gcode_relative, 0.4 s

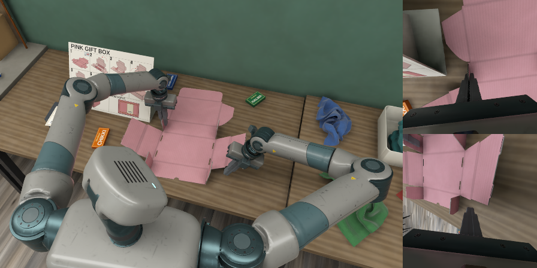R 514 -173 843, 2 44 -90, -4 -90 -44, 0. L 750 138 814, 0 1 -100, -4 -100 -1, 2. Base. Camera -183 -219 1972, 60 12 -79, 16 -99 -3

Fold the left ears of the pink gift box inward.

T1 G91 G1 X0.0 Y0.0 Z0.0 A0.0 B0.0 C0.0 S0.2
T2 G91 G1 X-0.4 Y-14.3 Z0.1 A0.0 B0.0 C0.0 S0.3
